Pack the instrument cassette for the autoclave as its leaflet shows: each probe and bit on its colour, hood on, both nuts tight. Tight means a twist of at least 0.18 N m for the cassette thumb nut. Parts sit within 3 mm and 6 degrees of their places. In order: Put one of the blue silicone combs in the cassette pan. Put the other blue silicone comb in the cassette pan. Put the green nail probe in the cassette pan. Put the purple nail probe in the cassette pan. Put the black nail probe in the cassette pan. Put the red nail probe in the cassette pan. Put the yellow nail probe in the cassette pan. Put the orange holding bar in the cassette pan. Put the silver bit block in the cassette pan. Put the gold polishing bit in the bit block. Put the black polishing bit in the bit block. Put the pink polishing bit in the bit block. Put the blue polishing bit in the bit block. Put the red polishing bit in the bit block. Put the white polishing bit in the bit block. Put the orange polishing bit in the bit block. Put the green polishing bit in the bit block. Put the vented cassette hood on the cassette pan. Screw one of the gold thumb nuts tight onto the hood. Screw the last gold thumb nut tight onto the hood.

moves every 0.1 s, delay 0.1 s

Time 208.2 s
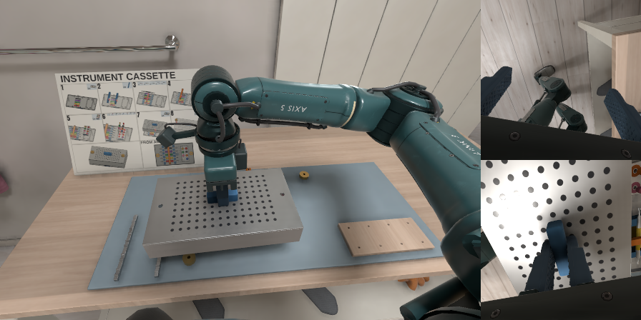C539 R488591324500600500488500599016e561549333 L375588255500600500530500595110e373548181

hold
R501499502 Le499505502
R503498511
R505497522
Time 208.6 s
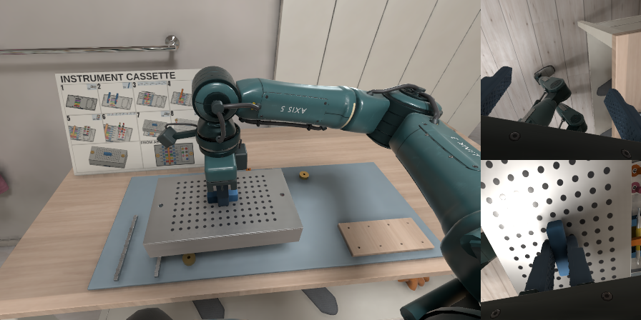C539 R488589326501600500488501599016e562548333 L376587255500600500530500595110e372547181

R507497534
R509500542501500501500
R510503546
R510508545
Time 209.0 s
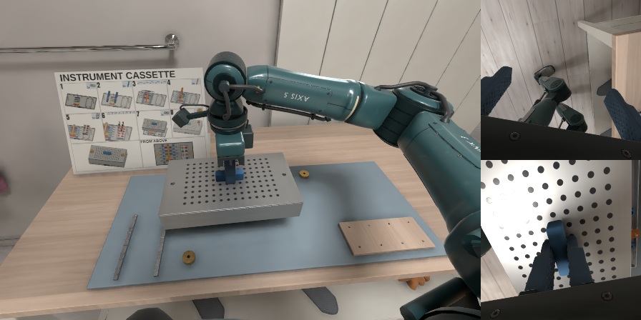C539 R492590343500600500487500599016e565548332 L375587255500600500530500595110e372547181

R509516537500500500500
R506523528
R503524515
R501520504
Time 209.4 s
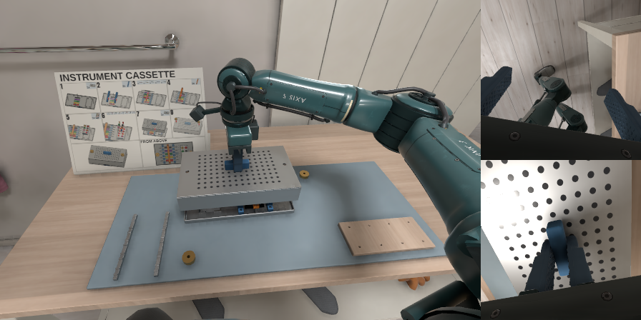C539 R494599356500600499487501599016e566551332 L375587255500600500530500595110e372547181

R500513499
R500508499
R500507500
R499507500
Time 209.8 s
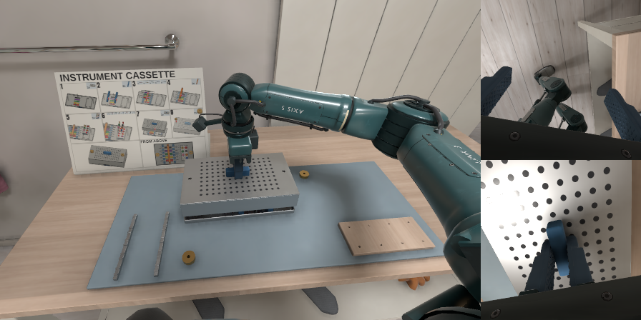C539 R494604356500600500488500599016e566554332 L375587255500600500530500595110e372547181

R500509500
R500507500
R500504500
hold
